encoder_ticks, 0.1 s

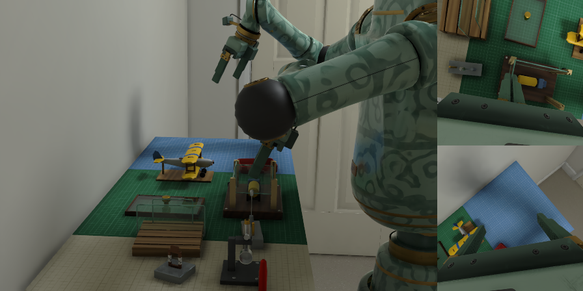R joints 36 65 -7 124 110 -138 -72, 452 -427 235, 41 -20 -89, -44 -90 -1, 110. L joints 79 23 -94 133 91 -125 -30, 365 56 98, 41 -1 -91, -2 -100 1, 2. Torso joints 318. Base. Camera 363 1137 429, 7 -97 -25, -100 -7 1
2462,2785,1973,3461,3304,474,1230,110,2951,2314,981,3561,3081,625,1704,2,318,0,0,2048

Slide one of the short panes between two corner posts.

2462,2785,1973,3461,3304,474,1230,110,2941,2316,977,3560,3066,628,1699,0,318,0,0,2048
